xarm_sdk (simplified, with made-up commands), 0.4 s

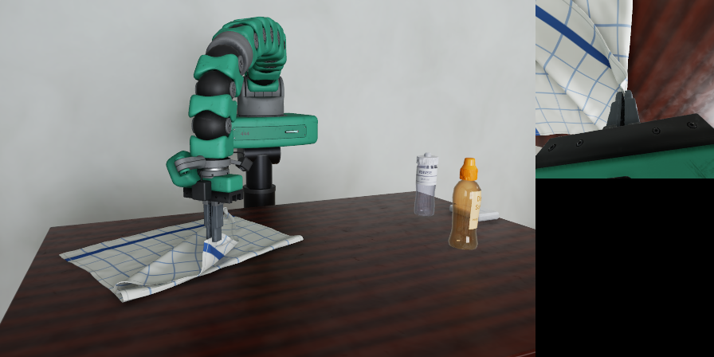R 676 -310 76, 3 -2 -100, 76 65 1, 3. Camera 1467 -467 347, -93 32 -20, 33 95 -1
arm.set_servo_cartesian([675.5, -309.9, 76.1, 179.6, 1.9, 130.5])
arm.set_gripper_position(20)

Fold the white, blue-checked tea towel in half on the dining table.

arm.set_servo_cartesian([625.9, -378.3, 139.9, 180.0, 2.9, 137.9])
arm.set_gripper_position(36)
